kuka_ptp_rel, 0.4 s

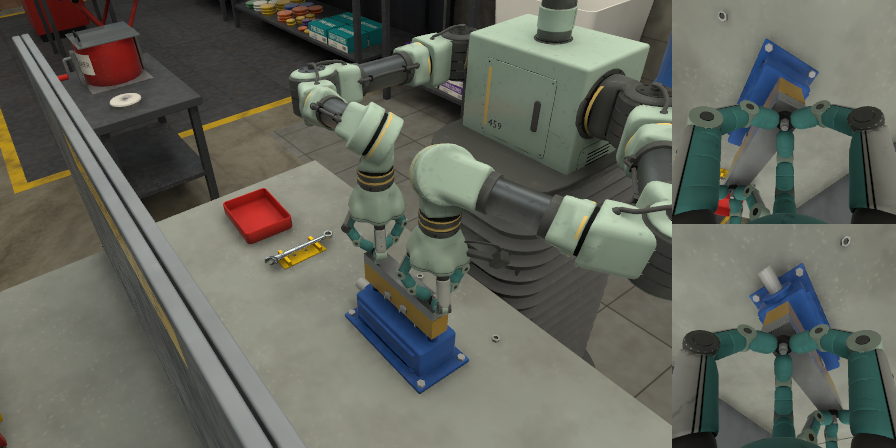R joints 91 8 -83 92 -130 121 103, 468 35 160, 0 0 -100, -51 86 0, 14, tips 0 -16 132, 13 7 132, -12 6 132. L joints 93 41 -84 110 -126 119 89, 468 185 160, 0 0 -100, 50 87 0, 14, tips 0 16 132, 13 -7 132, -13 -6 132. Torso joints 324. Base. Camera 893 621 777, -40 -69 -60, -83 55 -7

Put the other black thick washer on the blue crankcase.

R: PTP_REL {A1 -0.05, A2 -0.12, A3 -0.09, A4 -0.32, A5 -0.01, A6 -0.13, A7 -0.13}
R: GRIP(0.4)
L: PTP_REL {A1 -0.12, A2 -0.03, A3 0.00, A4 0.09, A5 -0.05, A6 -0.08, A7 0.15}
L: GRIP(0.1)
L: SET_middle({middle_x -0.9, middle_y -0.2, middle_z 0.8})
